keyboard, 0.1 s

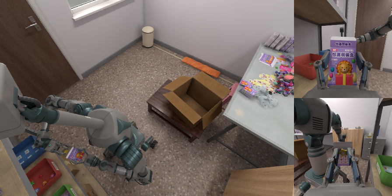R -582 904 166, 95 -12 -28, -28 0 -96, 24. L -518 936 147, -90 -31 29, 31 -1 95, 71. Base. Camera 1682, -1 83 56, 100 1 0

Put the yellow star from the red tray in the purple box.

R> d6 r2 s2 x4 L> x5
